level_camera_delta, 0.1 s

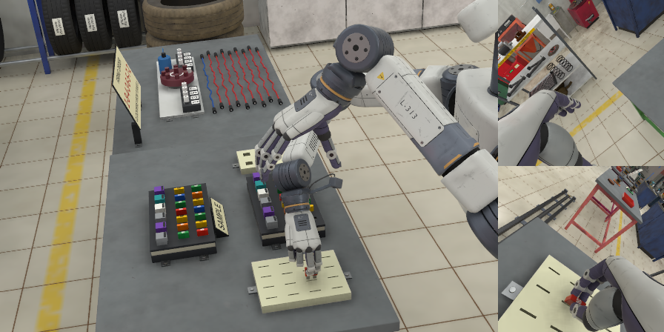R 63 1013 1298, 0 100 -1, 14 -1 -99, 4, tips 15 36 124, 23 56 125, 6 55 125, -9 40 62, -21 39 56. L 37 557 985, 0 100 0, 100 0 3, 96, tips 15 12 123, 21 -106 124, 4 -106 125, -13 -107 122, -28 -104 102. Base. Camera 1922, -4 49 87, 100 8 0

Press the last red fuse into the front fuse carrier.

R500466509500500500496t502514495i499493497m499493496r500500497l501500499 L500500500 B500500500
